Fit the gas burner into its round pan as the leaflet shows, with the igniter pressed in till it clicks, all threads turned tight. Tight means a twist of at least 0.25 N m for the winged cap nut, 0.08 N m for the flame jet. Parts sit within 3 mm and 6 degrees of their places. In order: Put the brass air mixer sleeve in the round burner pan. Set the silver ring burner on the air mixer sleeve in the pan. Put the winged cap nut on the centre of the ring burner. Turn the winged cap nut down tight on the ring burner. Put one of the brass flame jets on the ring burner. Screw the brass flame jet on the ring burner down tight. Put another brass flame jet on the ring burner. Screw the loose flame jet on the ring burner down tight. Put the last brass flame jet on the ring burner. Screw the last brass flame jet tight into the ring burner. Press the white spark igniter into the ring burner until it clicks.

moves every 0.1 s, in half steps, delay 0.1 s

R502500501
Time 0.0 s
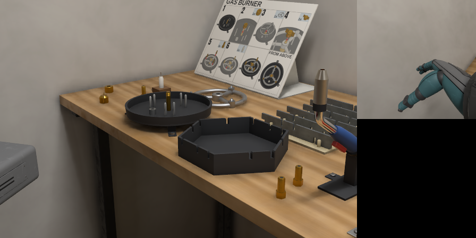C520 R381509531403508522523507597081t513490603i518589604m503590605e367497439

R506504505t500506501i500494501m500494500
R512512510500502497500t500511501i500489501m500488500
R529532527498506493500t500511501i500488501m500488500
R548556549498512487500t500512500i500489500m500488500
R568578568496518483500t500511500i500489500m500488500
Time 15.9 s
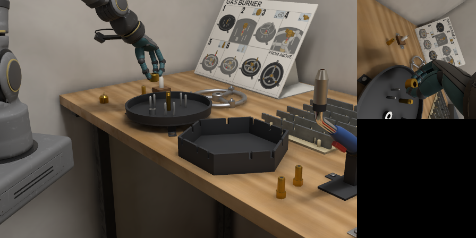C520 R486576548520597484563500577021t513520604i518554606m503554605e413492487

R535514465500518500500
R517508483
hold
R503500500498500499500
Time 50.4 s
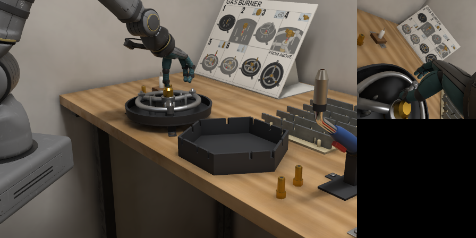C520 R501581549509599510568487572048t521510604i517571606m503570605e435496477

R498504456495494503500t491502500
R481504460491496508500t490497500
R470506474489496509500t492493500
R464506487489496509500t494491500
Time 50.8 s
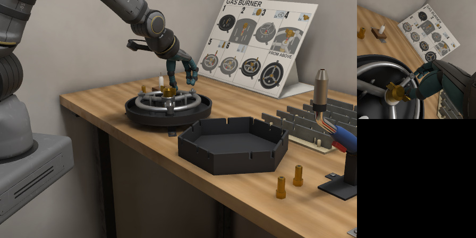C520 R499582543505600506567492574042t511516604i517571606m503570605e434496472

R466506500491496508500t497490500
R471504507492496506500t500490500
R478502510495496506500t502492500
R485500511496498505500t504494500
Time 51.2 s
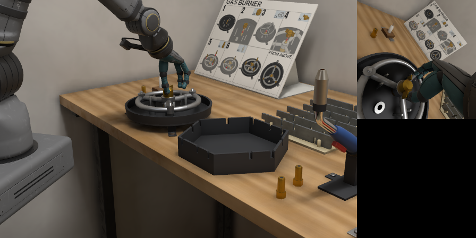C520 R494583543501600501565499576051t507507604i517571606m503570605e432495473

Rt505496501
Rt506497501
Rt507499501
R499500502t507500500
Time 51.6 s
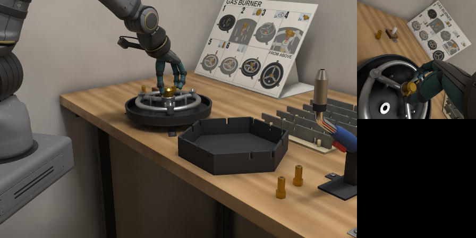C520 R493583544500600500565500576054t510504605i517571606m503570605e432495473

Rt506501500
Rt506502500
Rt504500500m500499500
R499500502500496500500t501506500i500495500m500495500
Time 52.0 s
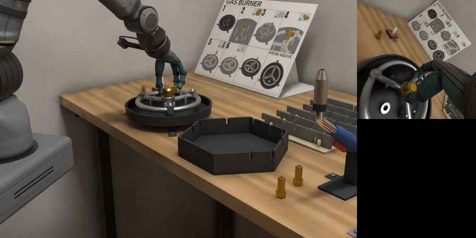C520 R493583544500600500565500576053t513505604i517571606m503570605e432495474

R498500499500490500500t500512500i500490500
R494500495500482500500i500496500m500495500
R491500492500472500500t501505500i500495500m500495500e528516455
R491500492500470500500t501504500m500496500
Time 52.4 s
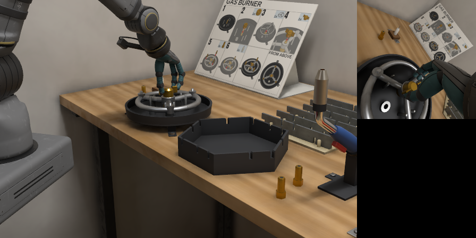C520 R492583543500600500557500582038t512514605i517564606m503564605e435496470

R495498493500476500500t501500500m500499500
R498498496500498500500t501513498i500491498m500496499
R500500500500522500500t502524494i500484496m500492498
R499502502499548502500t500501500i500502500m500499500
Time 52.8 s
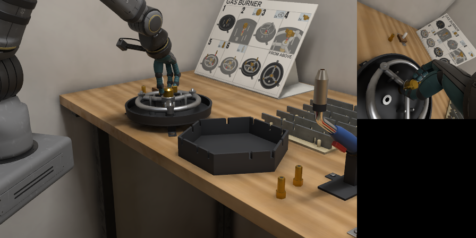C520 R491583542500600500551500586026t513520604i517557605m503561605e436497467

R500500503499566502500t501495501i500507501e434470578
R503500503500578500500t503494501i500508501m500501500
R503498503500586500500t505496501i500503500
R506498500501590498500t509496501
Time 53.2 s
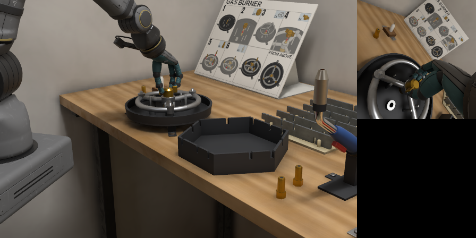C520 R491583543499600499579501562031t505518603i518562605m505562605e425493480

R507498498501592498500t513497502i500499500m498499501e490504536
R508498497500594497500t516497502
R507498495498596499500t518497501
R505498494498592499500t520498501m496499500
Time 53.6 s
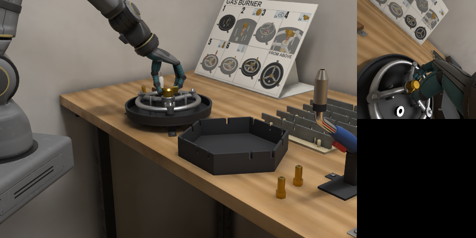C520 R492583543499600501600501508032t502517604i518561605m507562606e425494486

R504500495498580499500t523499501m495499500
R503498497498566499500t521499500
R501500498498550499500t520500499m495498499
R500500497497534500500
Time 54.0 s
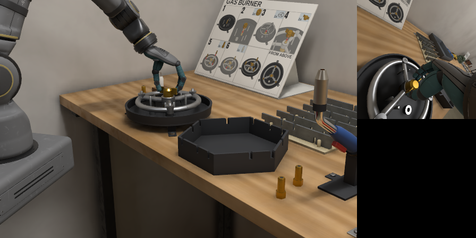C520 R493583543500600501595500469033t508516604i518561605m506562606e429497492

R500498497499520502500t522501499
R500498497499512502500t523502499
Rt524502499m494497499
Rt525502499
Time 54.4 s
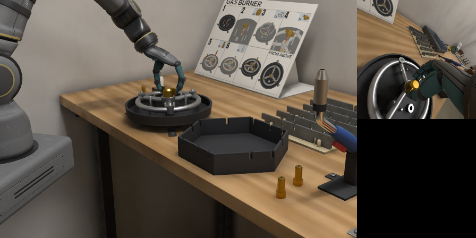C520 R493583543500600501593500463033t508516604i518561605m506562606e429497493

Rt525503499
R500498497500504500500t526500499i500504500m493500499
R498498496500494500500t526499498m493501498
R497498497497482500500t527499498m493501498
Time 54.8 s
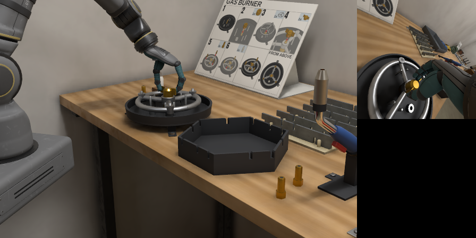C520 R493583543500600501594500465035t508516604i518564605m505562605e429497492

R497498497497468500500t527499498i500501500m492501499
R497496497497462500500m493501499
R500486497500470500500t525499498m494501499
R501476493t503500500i500497500m500498500
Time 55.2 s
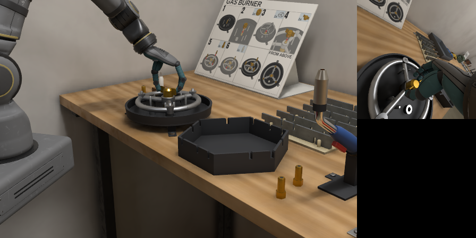C520 R492583543500600501599500484038t529514603i518565605m500564605e427495489

R506466484t484499502i500495500m504496501
R511462472498502499500t481499502i500495500m504501501
R527472441497504500500t487500501i500499500m503500500
R541484412499506502500t495520496i500489497m501494498
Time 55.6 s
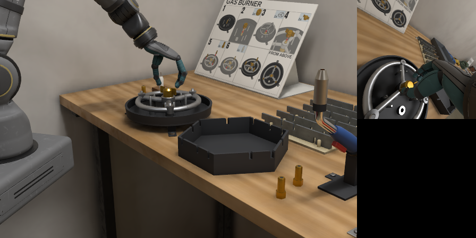C520 R493577540500600500599500487037t517513605i518560605m503564605e423493486

R556494382500508500500t501537487i499478492m501486496
R562498369500508500500t499501500i500500501m500496500
R563500362500508500500t499498501i500503502m500500501
R563500362500508500500t498485505i501510503m500503502
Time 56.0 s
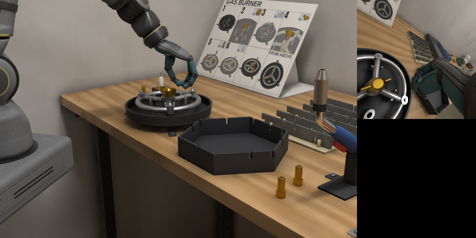C520 R503576520500600500599501483009t514531601i517550604m504556604e421492480

R563500362500508500500
R564498363498508499500
R566498361498508499500
R564498360498508499500
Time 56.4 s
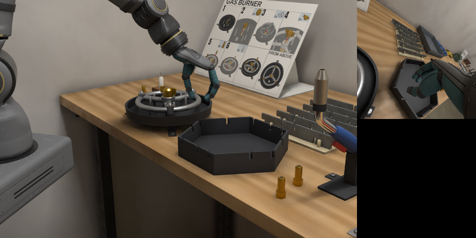C520 R514576496499600500598501478023t512521605i518557605m504558605e423492476

R564500360500508500500
R564500360498508499500e544514464
R563500362498506499500
R563500362498506499500
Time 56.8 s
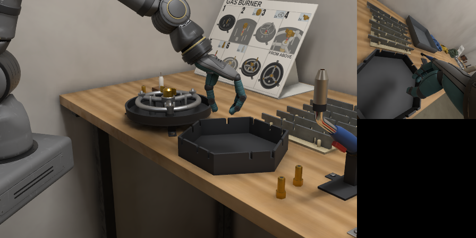C520 R525576471499600500596501474024t512521605i518557605m504558605e431494471

R563502362500508500500
R563508364500508500500
R561524370498508499500
R552540384498506499500
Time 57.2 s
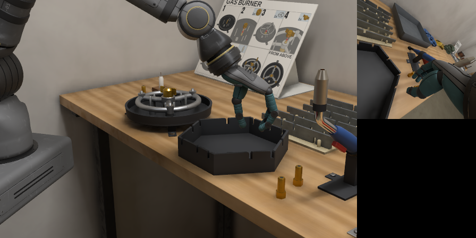C520 R537578444499600500595501469024t512521605i518557605m504558605e441500461

R539542415
R523532449498504499500
R511518478
hold
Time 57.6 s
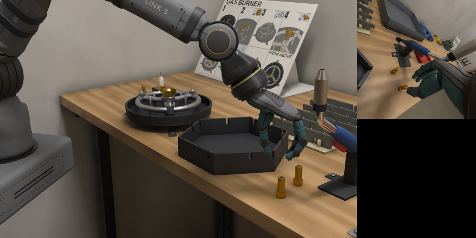C520 R542584433499600500594501467024t512521605i518557605m504558605e447506455

hold
hold
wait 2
R500498503
R499498504
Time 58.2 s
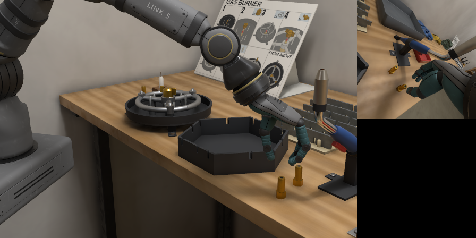C520 R543584432500600500594500466024t512521605i518557605m504558605e447507456

hold
hold
hold
R503504500
R503512497
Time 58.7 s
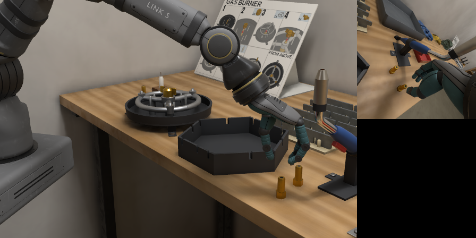C520 R543584432500600500594500466024t512521605i518557605m504558605e447506456

R503528497
R503542497
R500550500
R500550500501498498500
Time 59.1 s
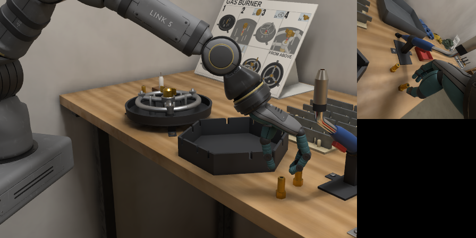C520 R543592432500600500594500466024t512521605i518557605m504558605e449509455

R499540502
R500528500
R500514503500500500500
hold
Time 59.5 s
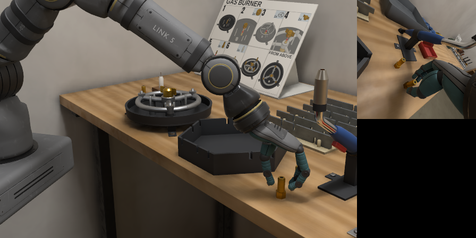C520 R543596431500600500594500467024t512521605i518557605m504558605e451511454

hold
Rt500504500i500499500m500498500
Rt500506500i500496500m500495500
Rt500506500
Rt500505500i500496500m500495500
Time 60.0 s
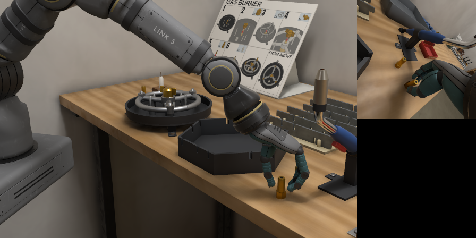C520 R543597432500600500594500467017t512525605i518555605m504555605e451511454

Rt500505500i500496500m500495500
Rt500505500i500496500m500495500
Rt500505500i500496500m500495500
Rt500500499i500501500m500495500
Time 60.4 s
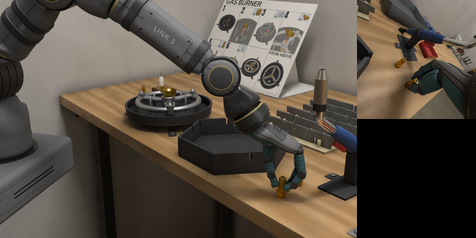C520 R543596432500600500594500467008t512529605i518551605m504548605e451511454

Rm500495500
Rt501506498i500497499m500500499
Rt501511498i500494499m500500499
Rt500510498
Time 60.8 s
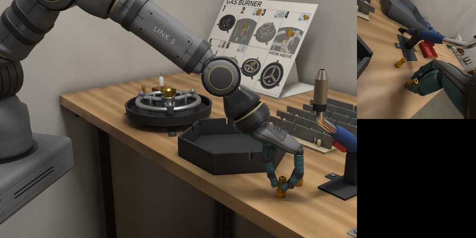C520 R543597432500600500594500467006t513530604i518551605m504546605e451511454

Rm500498499
Ri499493498
hold
hold
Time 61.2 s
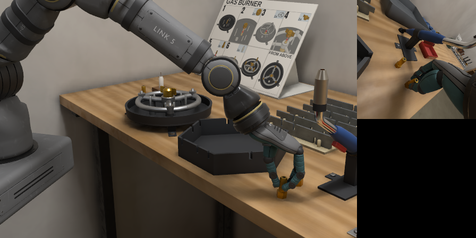C520 R543596432500600500594500467005t512531605i518551606m503547605e451511454

R500492503
R499480507500498500500
R495454525500488500500
R487430549500474500500
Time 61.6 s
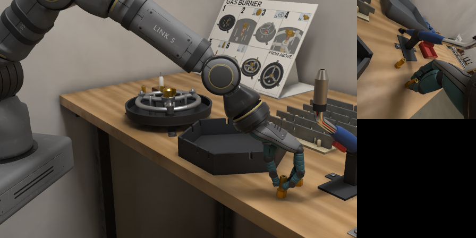C520 R543595432500600500595500468005t512531605i518551606m503547605e450509454

R478410581500456500500
R469404607500442500500t502509497
R465414625500432500500t502510497i499492497m500497498
R462428634500426500500t502511496m500496498e450476484
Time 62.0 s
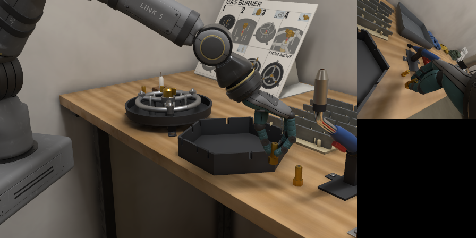C520 R539580446500600500600500493005t512532605i518551606m503547605e440502453

R463454636500424500500i499491497e469488481
R463476639500424500500e483498480
R463490639502426501500e498506480
R463498639502426501500
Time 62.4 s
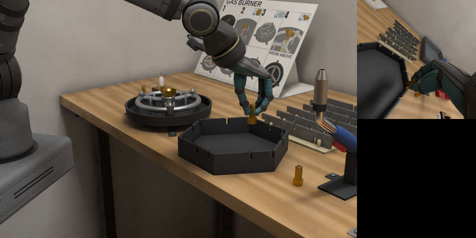C520 R533573469500600499593500537004t512532604i517551606m503546605e436500450

R463500636502426501500
R461500638500424500500
R463500636500424500500
R463498636502426501500
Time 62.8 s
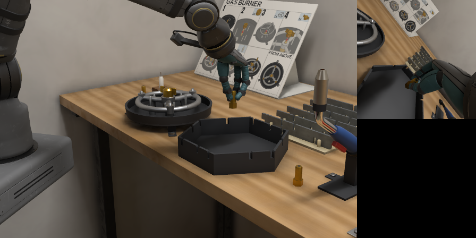C520 R525572496500600499563501578004t512532604i517551606m503546605e440504449

R463500636502426501500
R463500636502426501500
R463500636500426500500
R463500636500426500500
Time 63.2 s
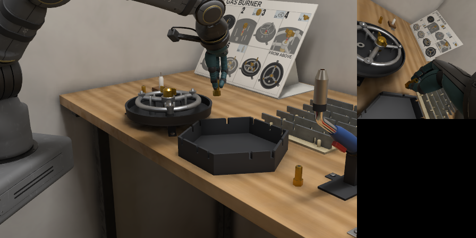C520 R519572519500600500523501597004t512532604i517551606m503546605e450511453

R463500636500426500500
R462500634502428501500
R466500623503434500500
R470504609501442498500t500511496m501498499
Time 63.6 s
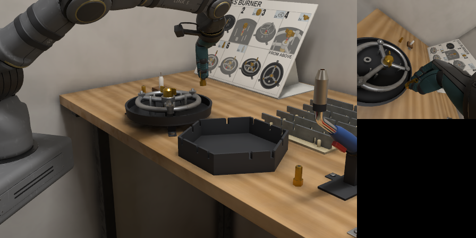C520 R512572542500600500479500598004t512532604i517551606m503546605e461520467

R479512577501458498500
R487522546500476500500
R493524520500490500500
R496520507
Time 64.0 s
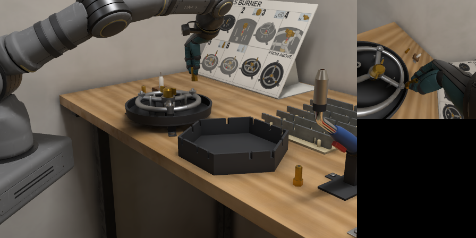C520 R509575553500600500461500592005t512532604i517551606m504547605e465527477

hold
R500504500500500500500
hold
hold
